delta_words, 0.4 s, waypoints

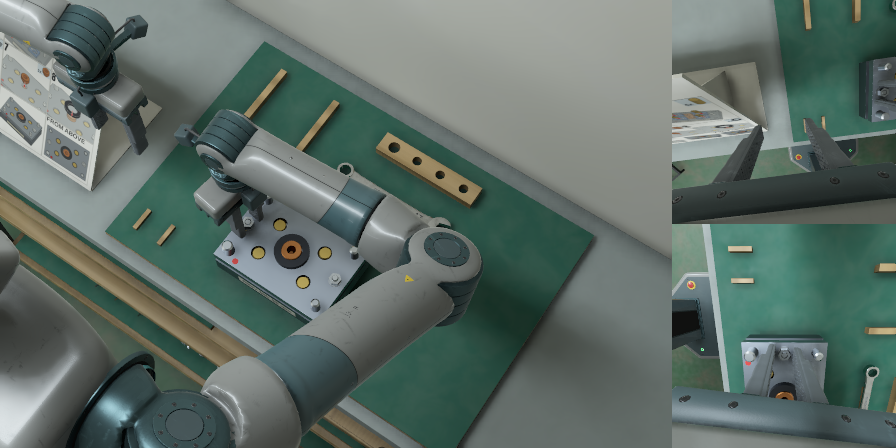R -179 1575 700, 0 100 0, 68 0 73, 28. L -368 1484 810, -1 100 0, 82 1 -57, 68. Base. Camera 1658, -2 92 40, 100 3 0

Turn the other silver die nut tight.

R near 1 ccw 62 L right 0 tipaway 0 B500500500
